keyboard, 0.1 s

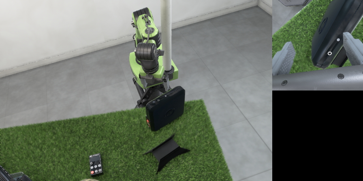R -1 772 676, 11 99 8, 93 -8 -36, 94. Camera 1030, -9 76 64, 99 12 0

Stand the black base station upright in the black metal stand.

> d8 s3 i3 e5 l2
